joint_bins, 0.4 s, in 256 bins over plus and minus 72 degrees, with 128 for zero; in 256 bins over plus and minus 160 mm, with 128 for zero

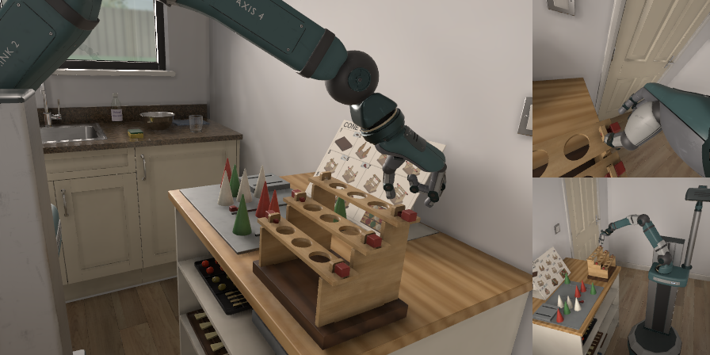R joints 109 34 84 22 35, -131 -659 254, 28 -23 -93, -72 -70 -5, 30, tips 16 16 124, 15 78 126, 7 44 74. Torso joints 722. Base. Camera -582 -183 473, 87 -39 -31, -40 -91 4

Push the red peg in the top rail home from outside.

128 122 158 78 186 79 127 128 128 128 128 128 128 128 128 128 128 128 128
